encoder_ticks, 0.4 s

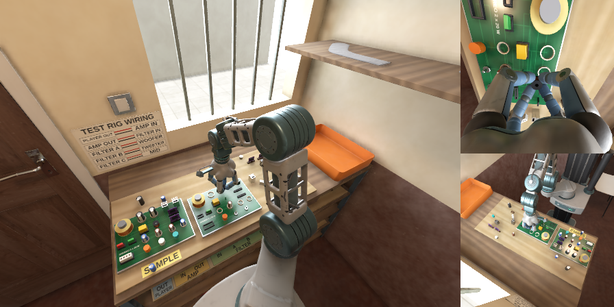R joints 49 -57 10 120 0 50 45, 490 -85 80, 1 0 -100, 79 -62 1, 16, tips 0 -18 157, 17 0 157, 0 17 157, -18 0 157. Torso joints 573. Base. Camera 15 124 714, 67 -35 -65, -46 -89 0
2607,1405,2157,3417,2051,2612,2563,16,0,-18,157,17,0,157,0,17,157,-18,0,157,573,0,0,2048

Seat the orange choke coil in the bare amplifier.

2619,1369,2094,3500,2049,2596,2605,1,0,-7,151,-2,0,148,0,-2,148,-2,0,148,573,0,0,2048
